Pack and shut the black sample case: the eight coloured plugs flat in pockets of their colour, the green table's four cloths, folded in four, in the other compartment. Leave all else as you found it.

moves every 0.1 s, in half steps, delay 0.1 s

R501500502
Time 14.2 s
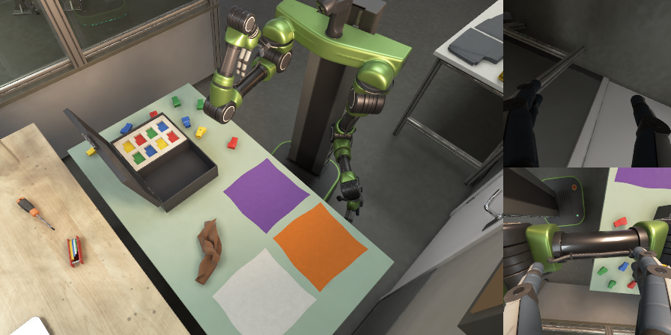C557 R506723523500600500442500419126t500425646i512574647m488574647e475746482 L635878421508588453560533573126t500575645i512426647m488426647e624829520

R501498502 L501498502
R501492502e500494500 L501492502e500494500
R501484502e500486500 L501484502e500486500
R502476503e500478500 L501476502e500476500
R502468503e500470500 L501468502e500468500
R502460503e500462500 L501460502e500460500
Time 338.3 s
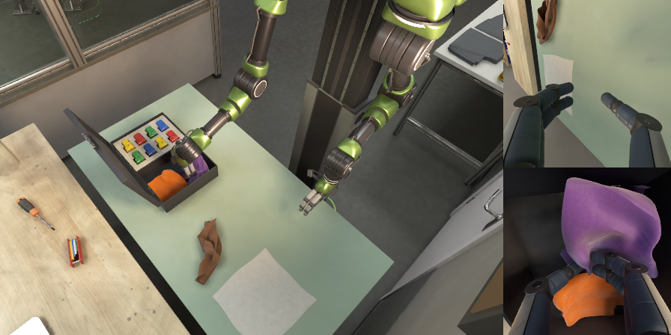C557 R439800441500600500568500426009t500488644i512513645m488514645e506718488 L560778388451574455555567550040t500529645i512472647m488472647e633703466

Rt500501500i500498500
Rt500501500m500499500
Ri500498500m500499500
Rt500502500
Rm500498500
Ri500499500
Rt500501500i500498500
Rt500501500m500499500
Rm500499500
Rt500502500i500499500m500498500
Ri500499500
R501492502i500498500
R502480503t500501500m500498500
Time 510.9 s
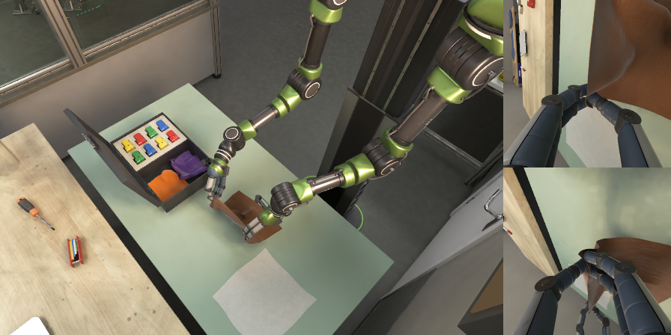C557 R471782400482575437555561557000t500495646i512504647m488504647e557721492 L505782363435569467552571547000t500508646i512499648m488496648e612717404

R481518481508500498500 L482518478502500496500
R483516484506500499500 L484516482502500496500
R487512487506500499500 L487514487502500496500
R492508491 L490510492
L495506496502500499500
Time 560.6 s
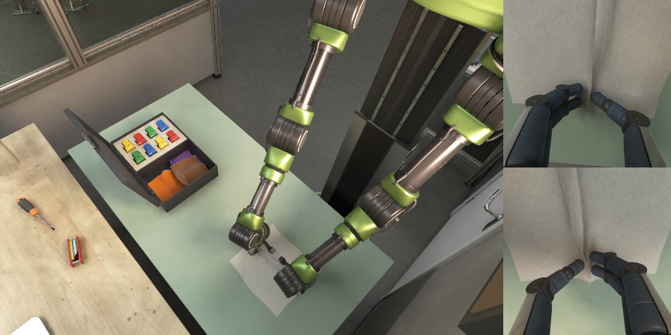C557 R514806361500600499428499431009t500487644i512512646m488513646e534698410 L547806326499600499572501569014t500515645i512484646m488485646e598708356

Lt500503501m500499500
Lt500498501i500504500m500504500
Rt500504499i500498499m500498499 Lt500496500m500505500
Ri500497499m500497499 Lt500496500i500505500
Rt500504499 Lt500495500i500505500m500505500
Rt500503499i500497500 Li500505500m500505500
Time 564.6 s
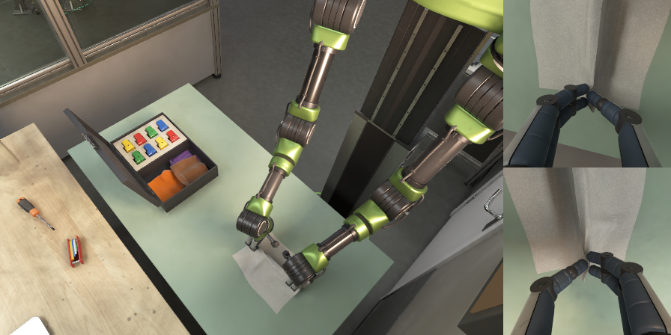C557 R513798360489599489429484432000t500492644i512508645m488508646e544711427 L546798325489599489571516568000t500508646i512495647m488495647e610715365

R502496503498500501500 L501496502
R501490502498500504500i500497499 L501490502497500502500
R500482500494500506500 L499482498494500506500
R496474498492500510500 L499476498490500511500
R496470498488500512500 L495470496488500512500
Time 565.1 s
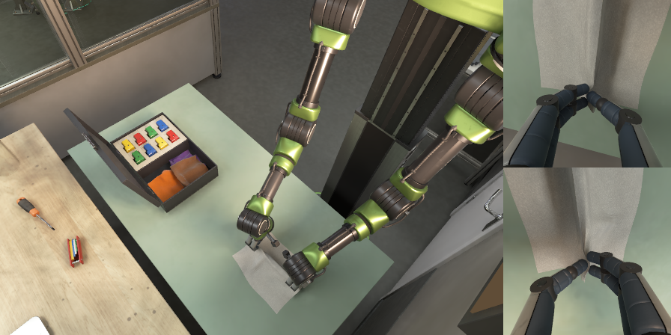C557 R513796360487598487429482432000t500492644i512508646m488508646e546713430 L546796325487598487571518568000t500508646i512495647m488495647e612716366

R495466496487500513500 L495466496487500513500
R495466496487500513500 L494464494487500513500
R493466492487500513500 L494466494487500513500
R491468494487500513500 L493466492487500513500
R490466492488500512500 L490466492488500512500
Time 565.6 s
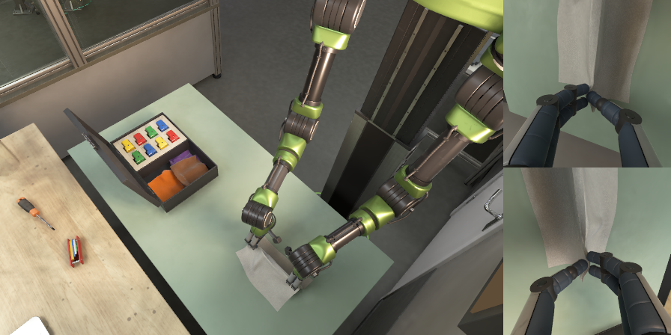C557 R511790359479596480431471434000t500492644i512508646m488508646e549715435 L545790324479596480569529566000t500508646i512495647m488495647e617718369

R490468492488500512500 L490468492488500512500
R489466490488500512500 L489468490488500512500
R489468490488500512500 L489470490488500512500
R489470490489500513500 L488468488488500512500
R487470489489500513500 L488470488488500512500
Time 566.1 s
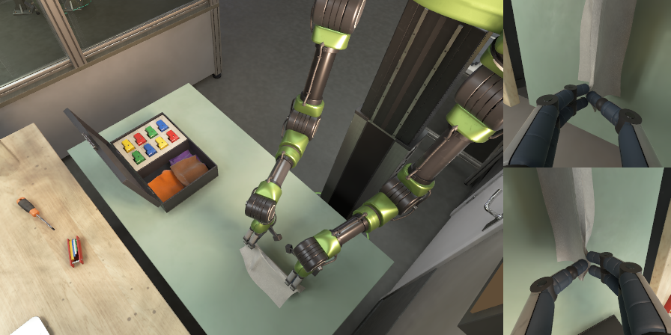C557 R509783356471591471434459437000t500492644i512508646m488508646e551717439 L542783321471591471566541563000t500508646i512495647m488495647e621719372

R486470488488500512500 L487470487488500512500
R486472488490500511500 L487472487490500511500
R485472486490500511500 L486472485490500511500
R486474488492500510500 L487474487492500510500
R489478490491500508500 L489478490491500508500
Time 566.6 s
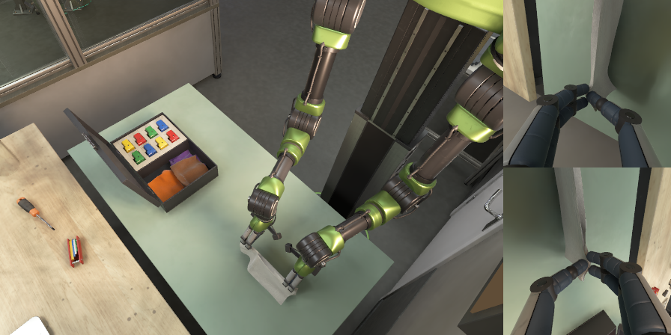C557 R505777353463586465438449440000t500492644i512508646m488508646e552717440 L539777318464586465562551560000t500508646i512495647m488495647e622719373

R494486494 L493484492494500506500
R496492498
hold
hold
L501498502
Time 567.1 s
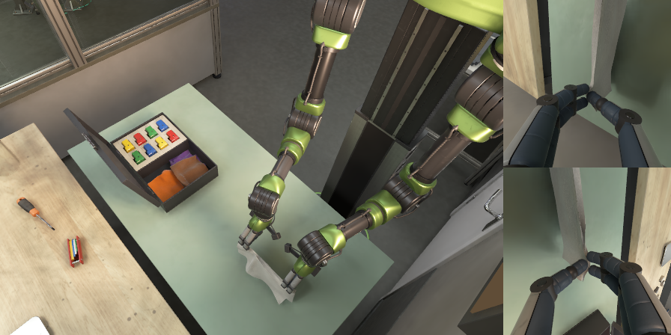C557 R504775352461584462439446442000t500492644i512508646m488508646e552717441 L538775317461584462561554558000t500508646i512495647m488495647e622719373

R501498502
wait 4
R503498501
L503498501
hold
hold
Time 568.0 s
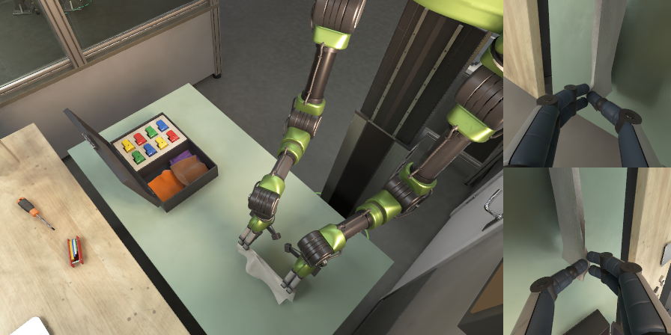C557 R504775352461584462439446442000t500492644i512508646m488508646e552717441 L538775317461584462561554558000t500508646i512495647m488495647e622719373

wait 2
R504510507498500504500 L505510504497500502500
R508520509496500505500 L508520509496500505500
R517534520494500509500 L519534519492500507500
R525540527492500510500 L528540527490500511500
R537540538490500511500 L538540536490500511500
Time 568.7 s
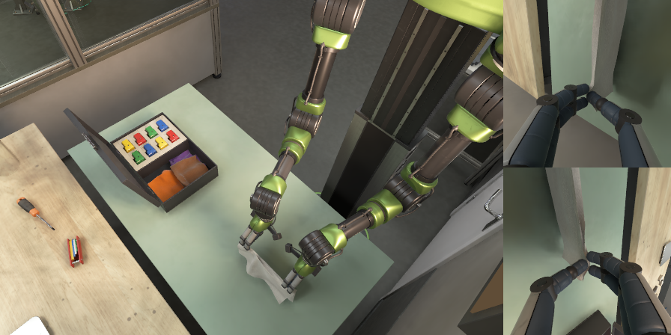C557 R505778352459582461440443443000t500492644i512508646m488508646e554718443 L539778318459583461559556557000t500508646i512495647m488495647e625720375

R545534543489500509500 L544534541490500511500
R546530545491500508500 L546530545491500508500
R546532545492500507500 L547532546492500507500
R543536544492500507500 L543536544492500507500
R542540542492500507500 L542540542494500506500
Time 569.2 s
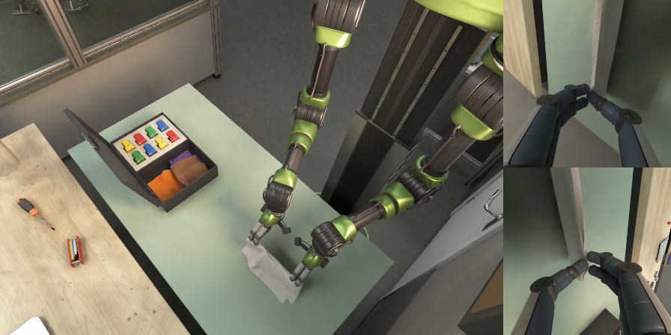C557 R513785360454577456444436447000t500492644i512508646m488508646e560721455 L547785325454577455556564553000t500508646i512495647m488495647e637721382

R541542541492500507500 L541542541494500506500
R540542539494500506500 L541542541494500506500
R541544541494500506500 L540544539494500506500
R541544541496500505500 L541544541494500506500
R541544541496500505500 L541544541
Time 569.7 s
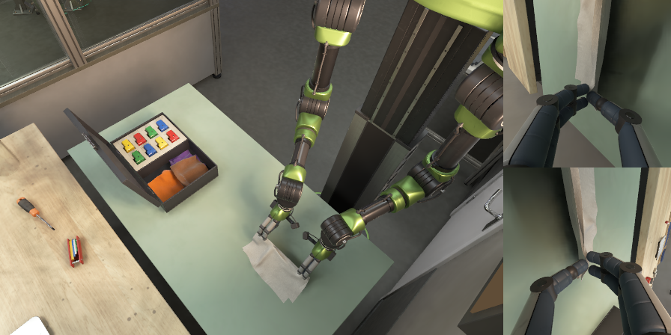C557 R521793368451573453447432450000t500492644i512508646m488508646e564721466 L555793333451573452553568551000t500508646i512495647m488495647e648720388

R541542541 L543542540498502504500
R542538542 L544536541
R542530542498498501500 L545530543
R540522539m500497499 L540520539498500501500
R531514532 L533514531
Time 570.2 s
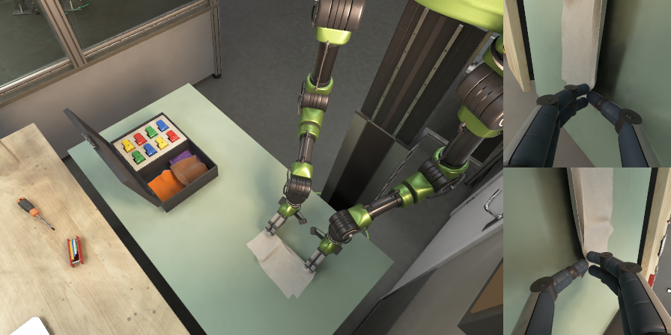C557 R529802376449571451449430451000t500492644i512508646m488508646e565721474 L563802341449571451551570549000t500508646i512495647m488495647e657719391

R520506521 L521506520
hold
hold
R501500502
L500500500
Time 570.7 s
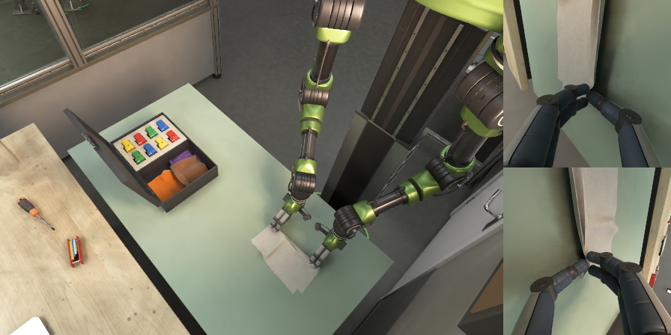C557 R534803380449571451449429451000t500492644i512508646m488508646e566720478 L567803345449571451551571549000t500508646i512495647m488495647e661718391

hold
hold
hold
R501500502 L500500500
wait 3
R500498500m500498499 L500498500m500506498
R499494498t500501500i500500499m500500499 L499496498t500495498i500503498m500503498
R495492496t500494501i500505500m500505500 L495492496t500505499i500494499m500494499
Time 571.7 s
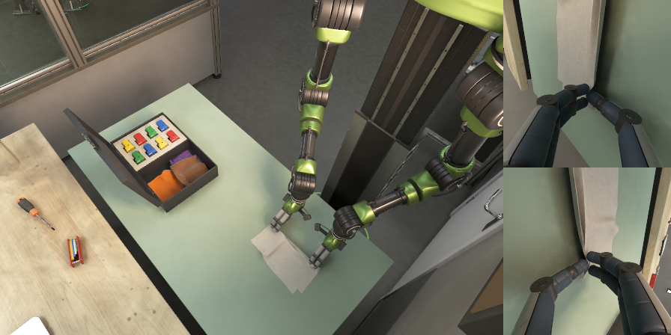C557 R534804380449571451449429451000t500492644i512508646m488508646e566720478 L567804345449571451551571549000t500508646i512495647m488495647e661718391

R495492496t500490502i500509501m500508501 L495492496t500510500i500489500m500489499
R500494500m500508501 L500492500t500511500i500488500m500488500
R507496508 L507496508i500492500m500492500
R517496516 L517498516t500503500
R522496522t500499500 L522496522i500499500m500499500
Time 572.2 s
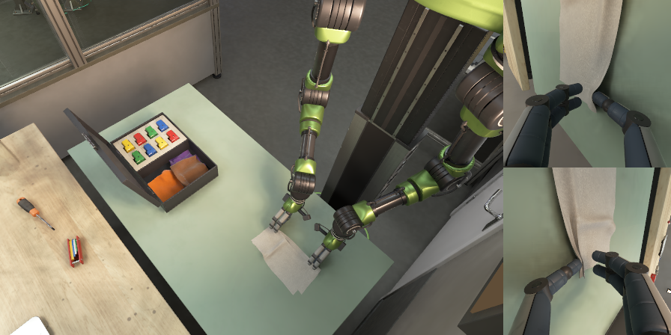C557 R533802380449571451449429451016t500483646i512516647m488516647e566720478 L567802345449571451551571549017t500518645i512484646m488484646e661718391

R527490526 L527490526
R526486524 L525484527
R519486519 L519488519
hold
hold
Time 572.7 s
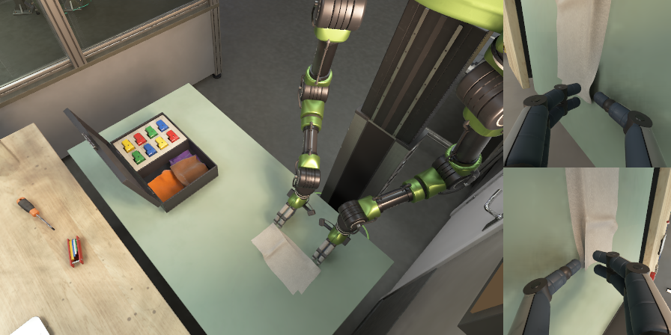C557 R538800384449571451449429451018t500482646i512517647m488517647e565719484 L571800349449571451551571549018t500518645i512483646m488483646e667716392

L501498502
hold
hold
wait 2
R500502500
hold
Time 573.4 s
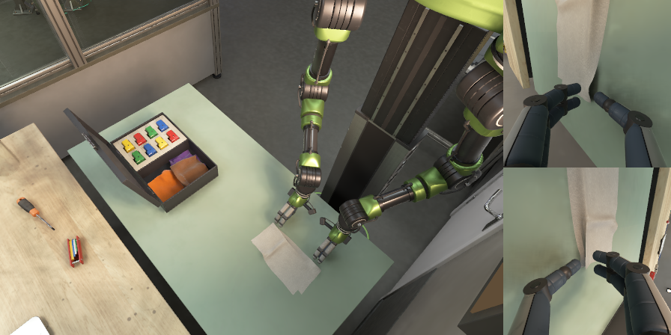C557 R538800385449571451449429451018t500482646i512517647m488517647e565719484 L572800349449571451551571549018t500518645i512483646m488483646e667716392

hold
hold
hold
R502492492501494502500 L507494503
R501484483505486504500 L512488504
R500478469511476507500 L523478507502502499500
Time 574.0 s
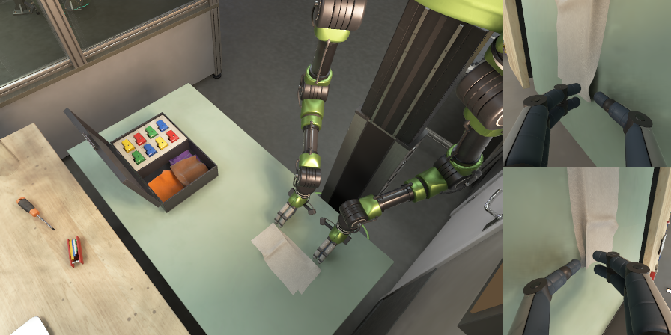C557 R538800384449571451449429450018t500482646i512517647m488517647e565719483 L572800350449571451551571549018t500518645i512483646m488483646e667716392

R501476460515468510500t500498500i500502500m500502500 L530470507
R501478455518462510500 L536466506
R502480452520460509500t500497500i500503500m500503500 L538464505502502499500
R503482454521458508500 L538464505
R503484454521460508500t500497500i500503500m500503500 L539466502
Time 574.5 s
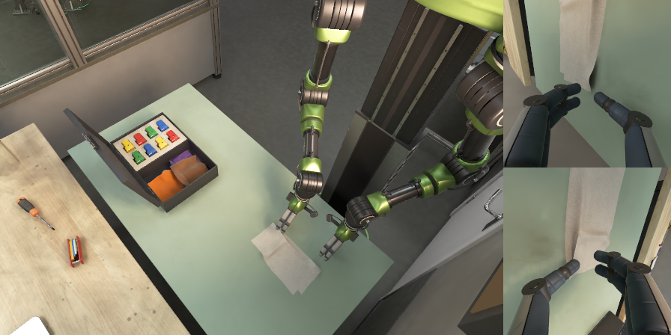C557 R538796376456573447466433435022t500480646i512519647m488519647e565720477 L578795351449571452552570549018t500518645i512483646m488483646e674713395

R502486457521460508500 L540468501502502499500
R502488457523460507500t500497500i500503500m500503500 L539468500
R503490458522460505500 L541468498502500499500
R504492460524460504500t500497500i500503500m500503500 L543468497
R504494465524460504500 L546470495501500497500
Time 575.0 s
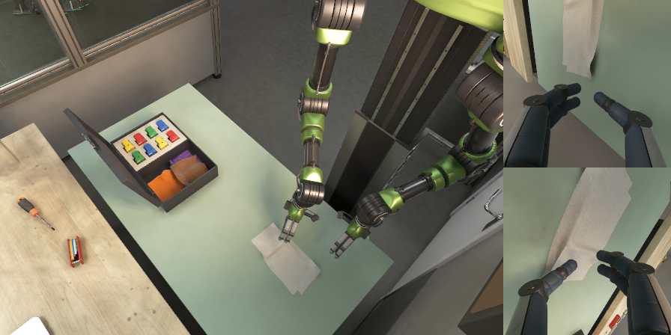C557 R539794367468579448491443419029t500476646i512522647m488522647e564721465 L585788351449572454553569549018t500518645i512483646m488483646e680709401

R503496466525460503500t500497500i500503500m500503500 L545470494
R502498468525460503500 L546470491
R503498470525462503500t500497500i500503500m500503500 L549472492501500497500
R502500473527462502500 L549474489
R503502475528462500500t500497500i500503500m500503500 L548474490
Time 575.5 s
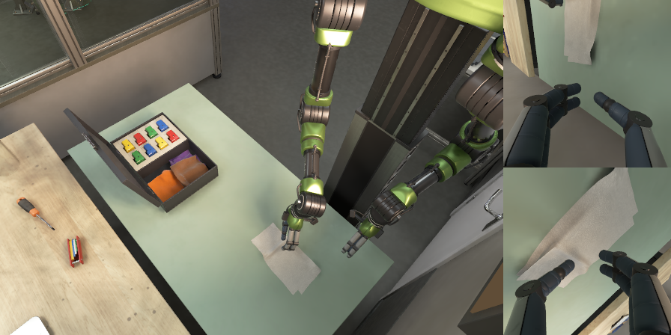C557 R540793360480587455516458411037t500472646i512526647m488526647e562720453 L595782349450573454554568549018t500518645i512483646m488483646e681705412

R500504477528462500500 L538480489
R499506479528464500500t500497500i500503500m500503500 L528486492502500499500
R500506481529464499500i500503500 L516492495
R500506481531466497500t500497500i500503500m500503500
R500506484530466496500
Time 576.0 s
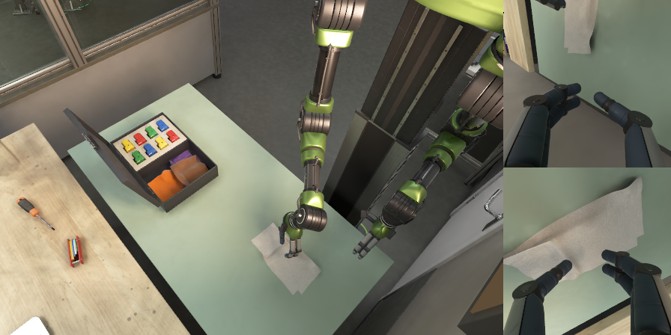C557 R540795356490595469540475412044t500469646i512530647m488530647e561718441 L602778347450574455555567550018t500518645i512483646m488483646e676702425

R499508487530466496500t500497500i500503500m500503500
R498508489532466495500
R497510490532468495500m500502500
R498510492527472495500
R498510497521478497500
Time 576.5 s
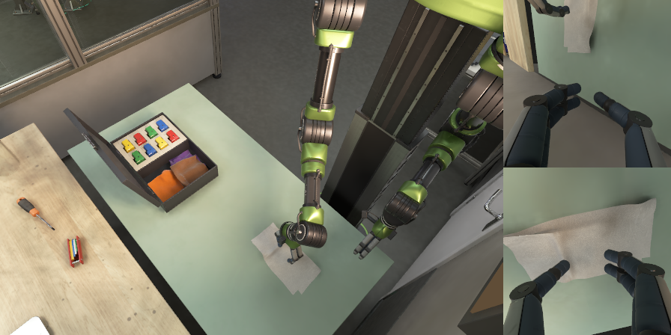C557 R540797353499600491561494421051t500465646i512533647m488533647e559712423 L602778347451574455555567550018t500518645i512483646m488483646e675702425

R500506500512486497500
R499502503506494499500
hold
hold
hold
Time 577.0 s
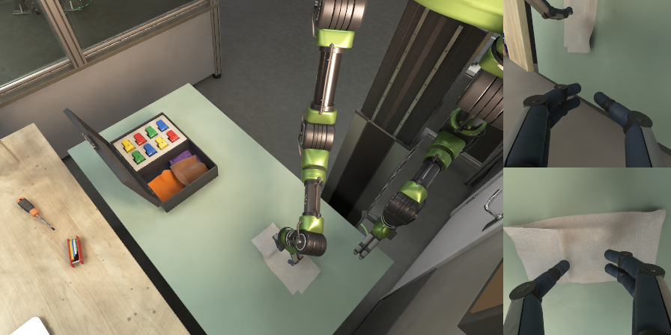C557 R540798353501600499567499426051t500465646i512533647m488533647e559710420 L602778347451574455555567550018t500518645i512483646m488483646e675702425

R501500502500500500500
hold
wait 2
R501516502
R499532503
R499538503
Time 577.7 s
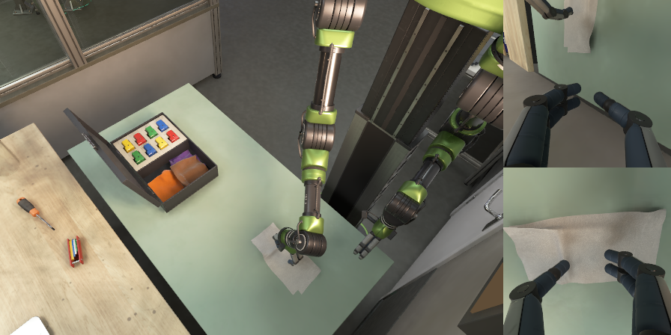C557 R540799352501600499567499426051t500465646i512533647m488533647e559709419 L602778347451574455555567550018t500518645i512483646m488483646e675702425

R499532503
R500522500
R501516502
R501512502
R501508502
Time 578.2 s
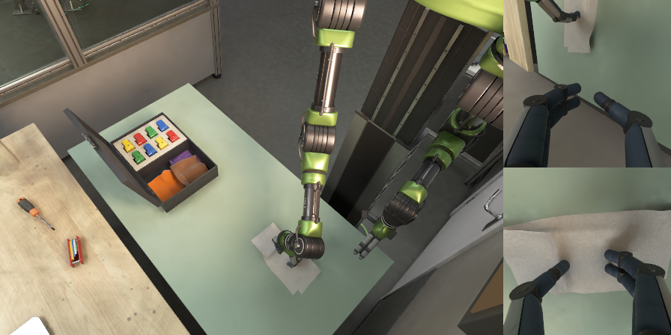C557 R540805352501600499567499426051t500465646i512533647m488533647e559707415 L602778347451574455555567550018t500518645i512483646m488483646e675702425

hold
hold
hold
Rt500501500i500499500m500499500
Rt500505499i500496499m500496499
R499504503t500509498i500493499m500493499
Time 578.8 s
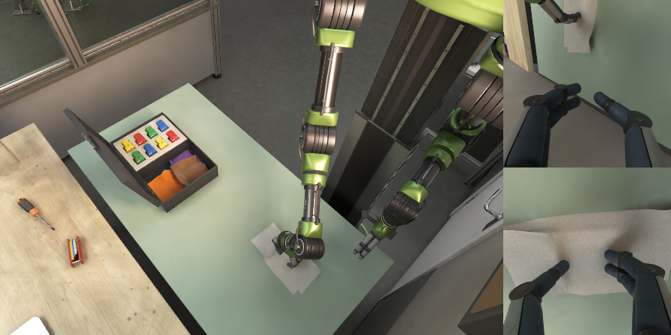C557 R540806352501600499567499426051t500465646i512533647m488533647e559706413 L602778347451574455555567550018t500518645i512483646m488483646e675702425

Rt500511498i500492499m500492499
Rt500507499
hold
Ri500498500
Rt500499500i500500501m500500501
R500500504t500496501i500502501m500503501
Rt500494502i500504501m500504501
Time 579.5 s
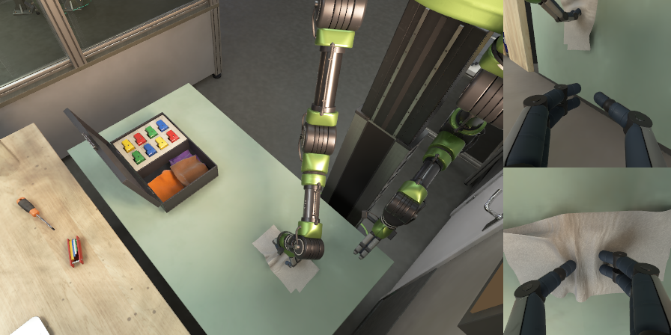C557 R540806352501600499567499426033t500475644i512525646m488525646e558706413 L602778347451574455555567550018t500518645i512483646m488483646e675702425

Rm500504501
Rt500496501i500505500m500504500
Rt500499500i500499500m500499500
Ri500499500m500499500
Rt500503500i500497500m500498500
Rt500507499i500495499m500495499
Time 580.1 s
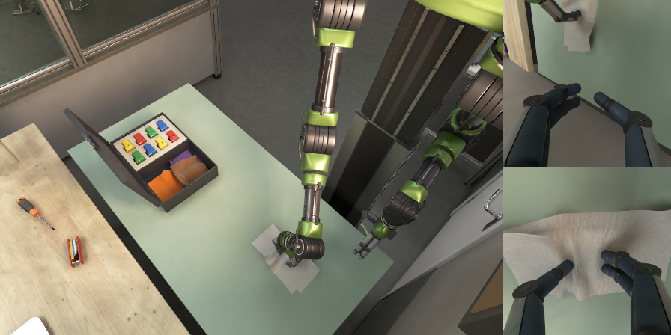C557 R540806352501600499567499426040t500471645i512528647m488528647e558706413 L602778347451574455555567550018t500518645i512483646m488483646e675702425

Rt500512497i500492498m500491498
Rt500514496i500489497m500488497
Rm500491498
Rt500503500i500496500m500496500
Rt500499502m500500501
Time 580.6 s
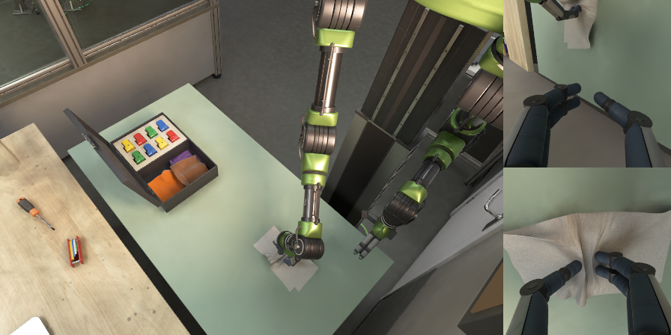C557 R540806352501600499567499426015t500485642i512518644m488517644e558706413 L602778347451574455555567550018t500518645i512483646m488483646e675702425

Rt500497502i500501501
Rt500499501i500500501m500500501
Rt500499501m500500501
Rt500503500i500497500m500498500
Rt500508498i500494499m500494499
Rt500510496i500492497m500492497
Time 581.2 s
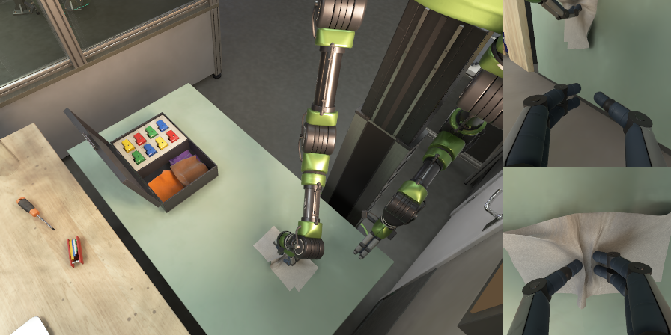C557 R540806352501600499567499426013t500486644i512516645m488516645e558706414 L602778347451574455555567550018t500518645i512483646m488483646e675702425

Rt500509496i500492497m500491497
Rt500505499i500495499m500495499
Rt500500501i500499501m500499501
Rt500498502i500500501m500501501
Rt500497502i500501501m500501501
Rt500497502m500502501
Rt500497502i500502501
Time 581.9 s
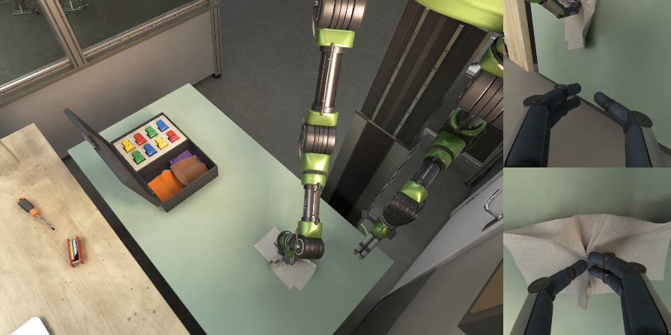C557 R540806352501600499567499426002t500491643i512510644m488510645e558706414 L602778347451574455555567550018t500518645i512483646m488483646e675702425

Rt500497501i500502501m500502501
Rt500497501m500502501
Rt500497501i500502501
hold
Rt500498501
Rt500498501m500502501
R499496503t500497501i500502501
R499490503t500495501i500504501m500504501
R499484503t500490502i500509501m500509501
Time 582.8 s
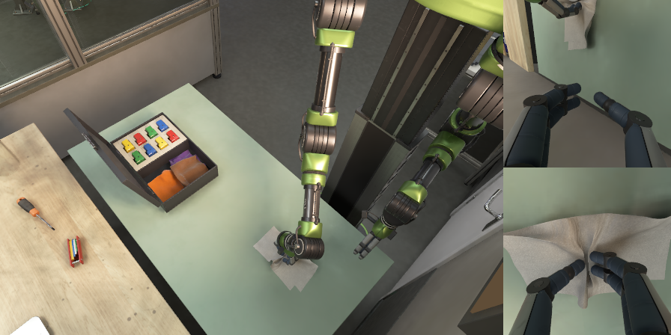C557 R540806352501600499567499426008t500488644i512513646m488512646e558706414 L602778347451574455555567550018t500518645i512483646m488483646e675702425

R500480500t500495501i500504500m500504500
R499476498t500489500i500510500m500510500
R496476498t500497500i500502500m500503500
R495478499t500492500i500508500m500508500
R495482499m500506500
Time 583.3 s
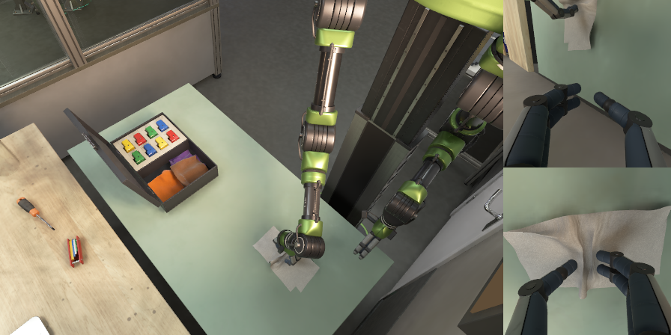C557 R540802352501600499567499426029t500476646i512522647m488522647e559708416 L602778347451574455555567550018t500518645i512483646m488483646e675702425

R496486498
hold
hold
hold
hold
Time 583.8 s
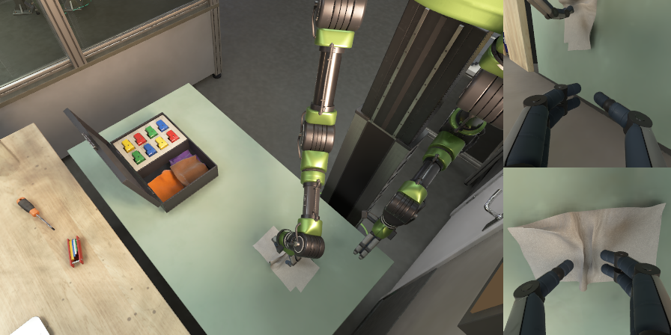C557 R539800351501600499567499426040t500471646i512528647m488528647e558708417 L602778347451574455555567550018t500518645i512483646m488483646e675702425

R493500504t500502500i500499500m500498500
R487504506t500507498i500495499m500495499
R483508506t500501500i500499500m500499500
R484514505t500506499i500495499m500495499
R489516504t500501500i500498500m500497500
R495518503t500504499i500497499
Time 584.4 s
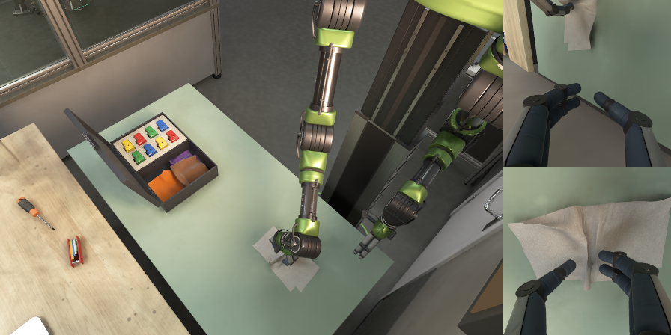C557 R536802352501600499567499426031t500476645i512524646m488524646e557708416 L602778347451574455555567550018t500518645i512483646m488483646e675702425

R499518503t500508498i500493499m500493499
R501516502t500501500i500499500m500499500
R501514502t500504499i500496500m500496499
R499512503t500495502i500503501m500503501
R499508503
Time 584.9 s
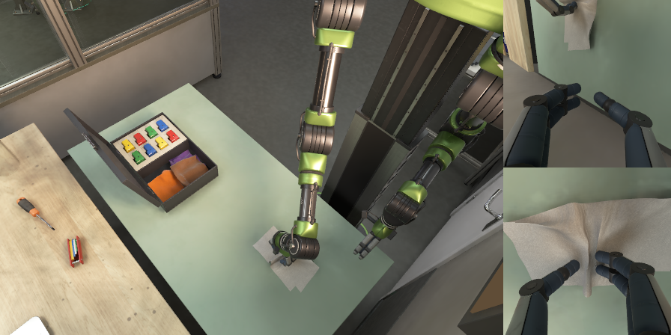C557 R536805352501600499567499426021t500481644i512519646m488519646e557706414 L602778347451574455555567550018t500518645i512483646m488483646e675702425

R499506503
hold
hold
Rt500498500
Ri500502501
Rm500502500
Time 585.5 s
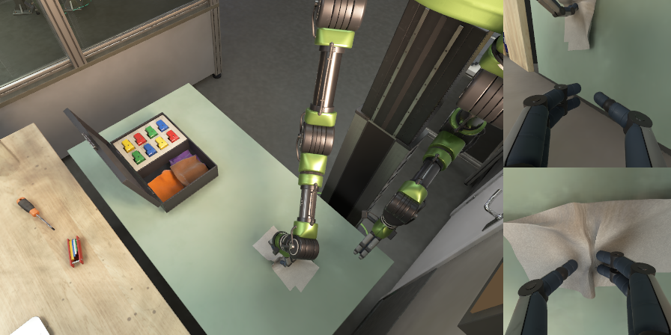C557 R536806352501600499567499426027t500477645i512522646m488522647e557705412 L602778347450574455555567550018t500518645i512483646m488483646e675702425

Rt500498501
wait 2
R503504501t500496501i500504501m500503501
R504504500t500493501i500507501m500506501
Rt500492500m500506500
R504504500t500493500i500507501m500506500
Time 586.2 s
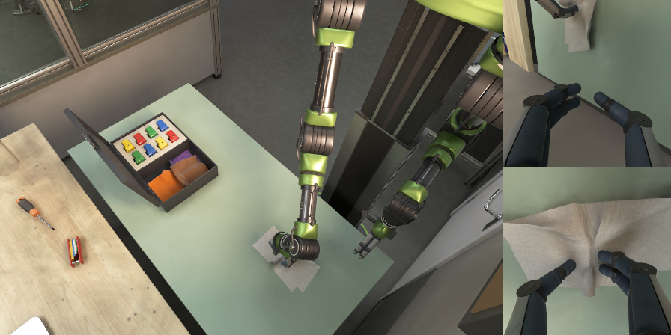C557 R536806351501600499567499426036t500473646i512526647m488527647e557705412 L602778347450574455555567550018t500518645i512483646m488483646e675702425

R504504500t500493500i500508500m500506500
R506504499t500492500i500510500m500507500
R506502499i500510500
R506502499t500492500i500509500m500507500
R506502499
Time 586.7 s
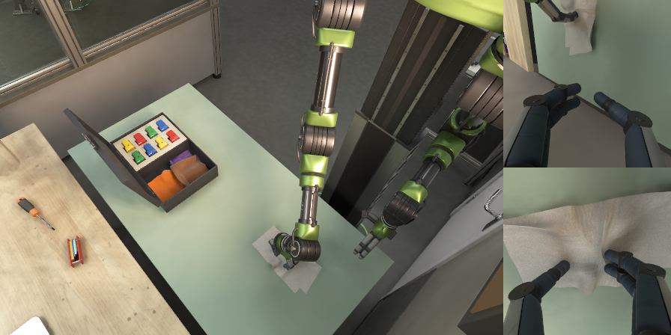C557 R537806351501600499567499426052t500465645i512535646m488533646e557704410 L602778347451574455555567550018t500518645i512483646m488483646e675702425

Rt500498500i500503500m500502500
R504502500t500507500i500494500m500495500
Rt500514498i500489499m500489499
Rt500518497i500486498m500487498
Ri500489498m500489498
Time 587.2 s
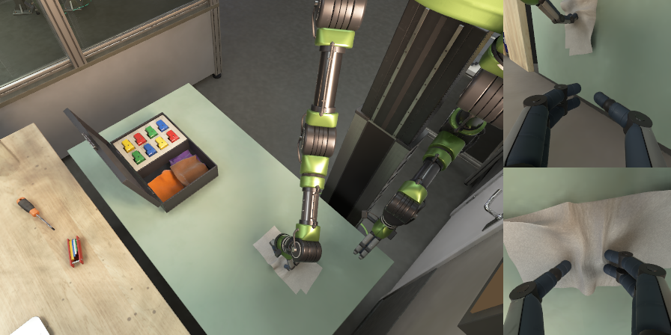C557 R538806350501600499567499426042t500471644i512531646m488529646e557703409 L602778347451574455555567550018t500518645i512483646m488483646e675702425

Rt500506499i500493499m500493499
Rt500501501i500496501m500497501
Rt500499502i500499501
Rt500498502
Rm500501501
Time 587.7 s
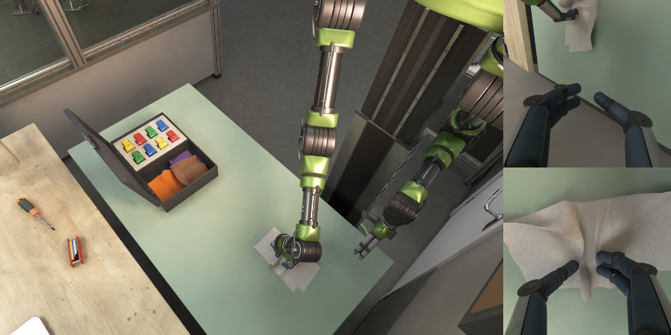C557 R538806350501600499567499426025t500479644i512522646m488520646e557703409 L602778347451574455555567550018t500518645i512483646m488483646e675702425

Rt500497501i500501501m500502501
R499500503t500497501i500500501
Rt500496502m500503501
R499500505t500500501m500500501
Rt500507498i500495499m500495499
R499502505t500513496i500490497m500489497
Rt500513496i500489497m500489497
Rt500509497i500492498m500491498
